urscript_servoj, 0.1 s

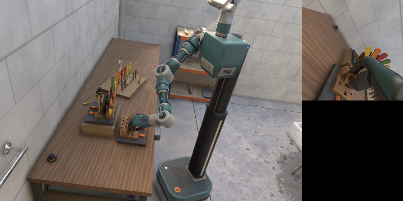R joints 55 -14 -95 55 9 -107 92, 538 102 112, 7 -49 -87, 88 -37 28, 1, tips 15 37 124, 24 53 125, 5 53 124, -10 43 56, -22 41 51. Torso joints 862. Base. Camera 907 1035 960, -36 -76 -54, -93 35 13
servoj([0.9557, -0.2370, -1.6527, 0.9679, 0.1578, -1.8615, 1.6023])
rq_move(253)
set_thumb([0.015, 0.037, 0.124])
set_index([0.024, 0.053, 0.125])
set_middle([0.005, 0.053, 0.124])
set_ring([-0.010, 0.043, 0.056])
set_little([-0.022, 0.041, 0.051])
set_torso([0.862])
set_base([0.000, 0.000, 0.0000])

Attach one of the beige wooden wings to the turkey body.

servoj([0.9441, -0.2413, -1.6673, 0.9608, 0.1384, -1.8597, 1.6262])
rq_move(255)
set_thumb([0.017, 0.054, 0.118])
set_index([0.022, 0.045, 0.122])
set_middle([0.005, 0.045, 0.120])
set_ring([-0.010, 0.042, 0.056])
set_little([-0.021, 0.041, 0.052])
set_base([0.000, 0.000, -0.0001])
